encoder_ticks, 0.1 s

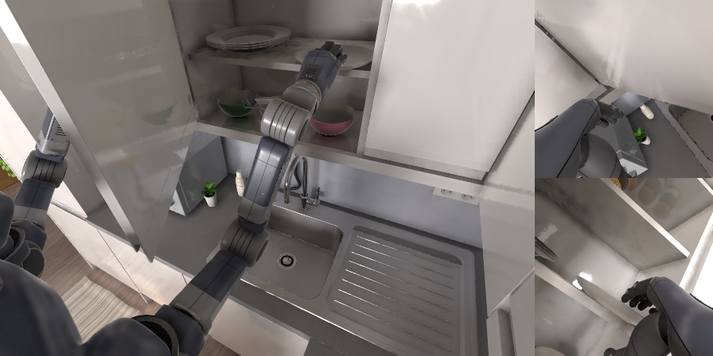R joints -2 88 15 75 1 -65 -16, 695 -246 727, 87 0 -49, 49 1 87, 69, tips 15 9 125, 21 93 126, 4 94 125, -12 96 121, -28 91 109. L joints 41 103 -40 81 70 -108 34, 534 226 556, 4 -6 -100, -100 2 -4, 96, tips 15 12 123, 21 -106 124, 4 -106 125, -13 -107 122, -28 -104 102. Torso joints 767. Camera 78 -449 949, 67 40 -63, 47 -88 -6
2023,3047,2221,2906,2060,1309,1870,69,15,9,125,21,93,126,4,94,125,-12,96,121,-28,91,109,2509,3217,1596,2973,2849,816,2432,96,15,12,123,21,-106,124,4,-106,125,-13,-107,122,-28,-104,102,767

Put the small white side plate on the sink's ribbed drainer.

2018,2986,2229,2923,2114,1457,1839,61,15,11,125,21,84,126,4,84,126,-12,84,121,-28,86,109,2509,3217,1597,2974,2849,816,2433,96,15,12,123,21,-106,124,4,-106,125,-13,-107,122,-28,-104,102,767
